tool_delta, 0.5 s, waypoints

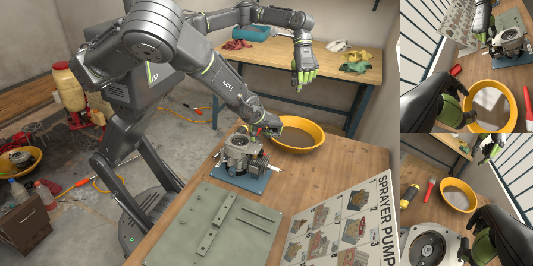R 188 508 641, 6 100 5, 81 -8 58, 8, tips 18 31 106, 18 63 107, 7 44 72, -10 41 63, -21 39 58. L 344 429 852, 0 100 1, -2 -1 100, 19, tips 15 -23 124, 15 -71 126, 6 -43 74, -10 -40 66, -21 -39 60. Base. Camera 1476, -1 60 80, 100 2 0

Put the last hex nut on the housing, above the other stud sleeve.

R506421499500501484502t500500500i500502500m500500502r500499503l500499501 L501500500500500500501t499500500i500500500m500500500l501500499 B500500500
